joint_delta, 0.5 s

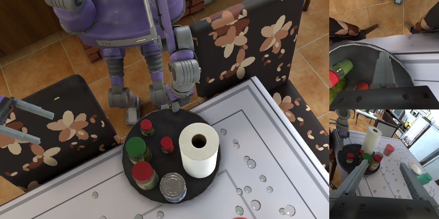R joints 23 14 98 73 90 55, 508 -157 344, 32 88 -35, 90 -17 40, 80. L joints 7 11 132 13 80 12, 355 182 40, 3 -19 -98, -36 91 -19, 0. Torso joints 237. Camera 849 217 1133, -41 -6 -91, 7 99 -10

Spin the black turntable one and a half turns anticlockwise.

L413499537583439663500
